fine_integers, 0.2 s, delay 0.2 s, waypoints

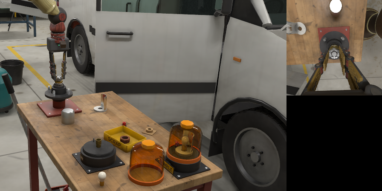R 490 245 173, 1 0 -100, -97 -25 0, 31. Camera 378 -1473 723, 28 89 -35, 96 -27 7
49008,24483,17338,24828,-19242,106,3103

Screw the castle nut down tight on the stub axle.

49035,24447,17384,19351,-24799,37,2023
